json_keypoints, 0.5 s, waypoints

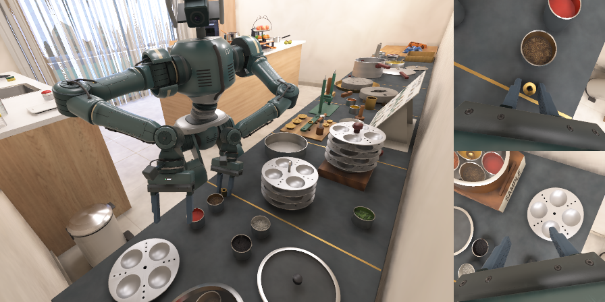R 499 -406 908, 36 -30 -88, -63 -78 0, 76. L 385 -177 788, 21 -37 -91, -87 -49 0, 32. Base. Camera 925 -500 1350, -72 46 -52, 58 81 -7
{"right": {"points": [455.4, -370.4, 1014.2, 529.2, -368.9, 908.2, 469.0, -443.5, 908.5]}, "left": {"points": [359.3, -132.9, 896.3, 361.9, -189.8, 787.5, 407.4, -164.3, 787.7]}, "base": [0.0, 0.0, 0.000]}

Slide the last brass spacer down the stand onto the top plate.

{"left": {"points": [359.2, -132.9, 900.8, 375.1, -182.3, 792.1, 394.0, -171.7, 792.2]}}
